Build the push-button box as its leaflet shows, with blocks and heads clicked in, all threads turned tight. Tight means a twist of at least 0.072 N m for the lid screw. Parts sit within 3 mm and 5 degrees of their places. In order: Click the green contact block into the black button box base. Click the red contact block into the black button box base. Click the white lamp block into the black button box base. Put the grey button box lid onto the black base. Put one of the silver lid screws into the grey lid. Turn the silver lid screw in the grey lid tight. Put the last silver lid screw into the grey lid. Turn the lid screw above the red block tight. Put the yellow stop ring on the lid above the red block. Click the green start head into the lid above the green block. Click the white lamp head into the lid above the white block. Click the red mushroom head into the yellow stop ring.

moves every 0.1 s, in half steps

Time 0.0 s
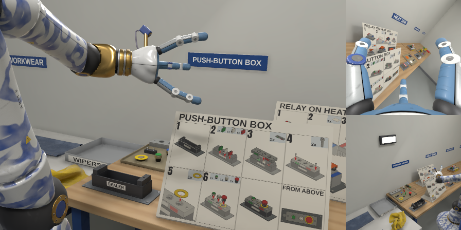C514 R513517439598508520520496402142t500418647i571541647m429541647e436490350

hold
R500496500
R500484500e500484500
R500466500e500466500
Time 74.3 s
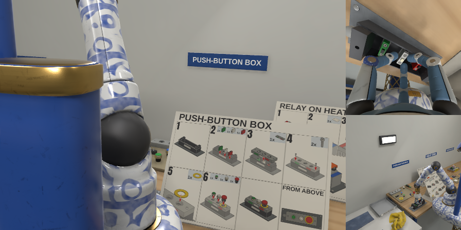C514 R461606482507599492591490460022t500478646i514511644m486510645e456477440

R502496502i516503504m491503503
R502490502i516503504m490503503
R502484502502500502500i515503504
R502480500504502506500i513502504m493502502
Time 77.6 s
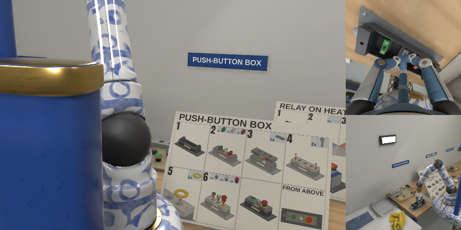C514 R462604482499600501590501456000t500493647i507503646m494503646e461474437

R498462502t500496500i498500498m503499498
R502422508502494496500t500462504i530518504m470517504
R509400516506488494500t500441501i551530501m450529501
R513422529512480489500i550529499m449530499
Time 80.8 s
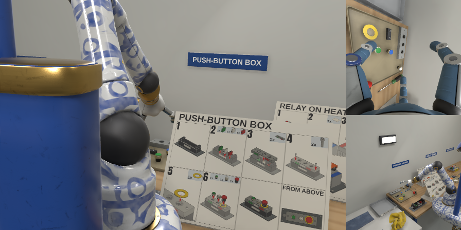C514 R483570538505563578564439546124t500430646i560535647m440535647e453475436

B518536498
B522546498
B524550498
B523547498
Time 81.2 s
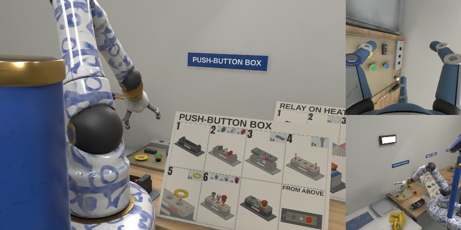C514 R467571552505563577564439546124t500430646i560535647m440535647e439475449

B520539498
B514526498
B506512499
hold
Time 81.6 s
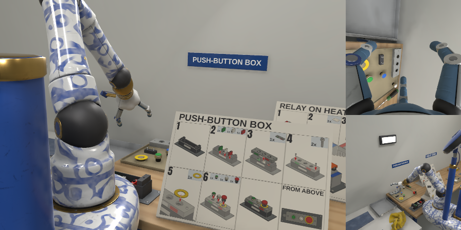C514 R460571559506563577565439545124t500430646i560535647m440535647e429475458

hold
hold
hold
hold
hold
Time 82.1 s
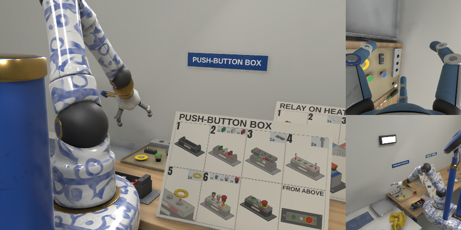C514 R460571559506563577565439545124t500430646i560535647m440535647e429475458

R508504504496492496500
R519508509490484493500
R529512514485476489500
R531514516481472487500
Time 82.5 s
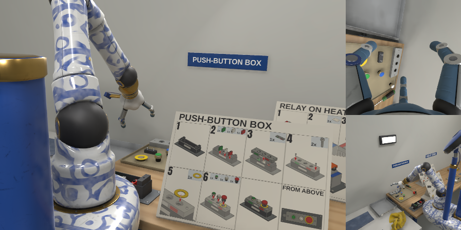C514 R463572560501567574557439555124t500430646i560535647m440535647e435475461

R533516516481470485500e540512530
R535516516481468485500e522520535
R533518514479468485500
R533518514479470485500
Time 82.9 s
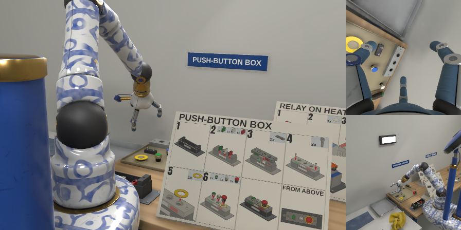C514 R470576564493577563536443574124t500430646i560535647m440535647e441479468

R533518516479470485500
R533518516481470485500
R531518516481468483500
R531516516481470485500
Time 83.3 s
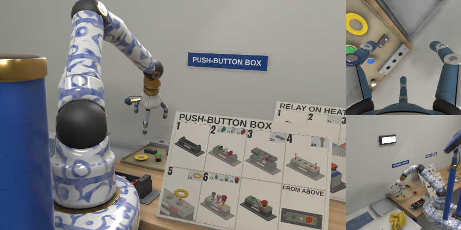C514 R476580567490586549512452587124t500430646i560535647m440535647e442487477

R531518516481470485500
R533518516481470485500
R531518516481470485500
R531518516481470485500
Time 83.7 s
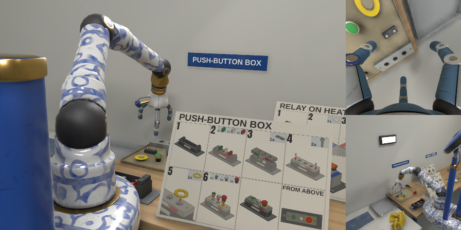C514 R483584570490594534487465593124t500430646i560535647m440535647e445496486

R531518518481470485500
R531516518481470485500
R531516516481470485500
R531518516481470485500
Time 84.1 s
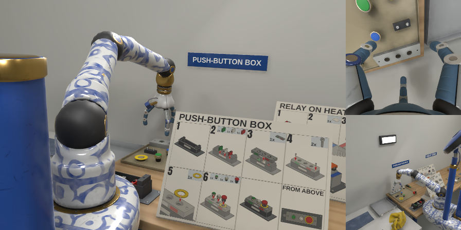C514 R489588573495598519464481591124t500430646i560535647m440535647e451508494

R529522516481470485500
R527530516483472487500
R519542513489480491500
R510552507496488494500
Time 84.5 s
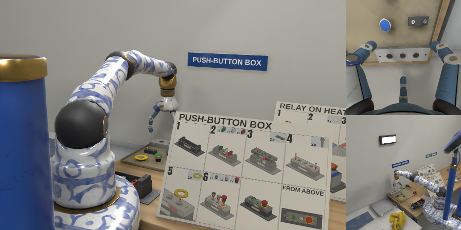C514 R495594576502600506445496584124t500430646i560535647m440535647e458522499

R504536502498496498500
R500514500
hold
hold
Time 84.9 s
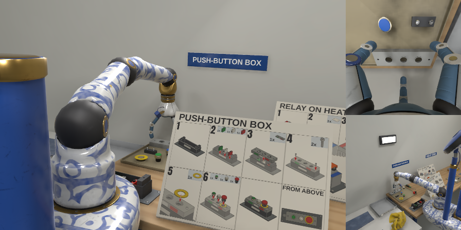C514 R496599576503600505444497583124t500430646i560535647m440535647e459526500

R500512504
R502528506
R502536506
R502536504
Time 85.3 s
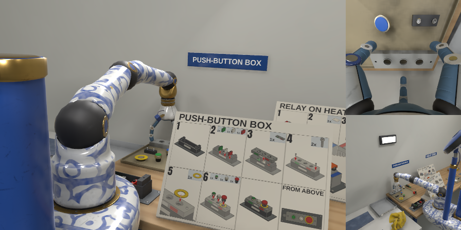C514 R496604577503600505444497583124t500430646i560535647m440535647e460529501

R502536502
R500532502
R500518500502500500500
hold
